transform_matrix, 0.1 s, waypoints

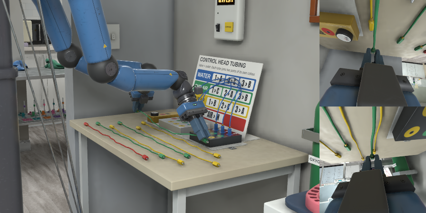R 500 -283 66, 11 -61 -79, 98 17 0, 14. L 509 239 68, 8 61 -79, -99 12 0, 14. Base. Camera -380 -1514 466, 49 85 -20, 87 -50 1
right matrix: -0.135 0.985 0.111 0.500 0.775 0.175 -0.607 -0.283 -0.617 0.004 -0.787 0.066; gripper: 0.014
left matrix: -0.097 -0.992 0.076 0.509 -0.785 0.123 0.607 0.239 -0.612 0.000 -0.791 0.068; gripper: 0.014
base: 0.000 0.000 0.000

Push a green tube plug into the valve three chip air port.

right matrix: -0.118 0.991 0.067 0.509 0.863 0.136 -0.487 -0.285 -0.492 0.001 -0.871 0.091; gripper: 0.000
left matrix: -0.073 -0.997 0.041 0.512 -0.872 0.084 0.482 0.228 -0.484 0.000 -0.875 0.092; gripper: 0.000
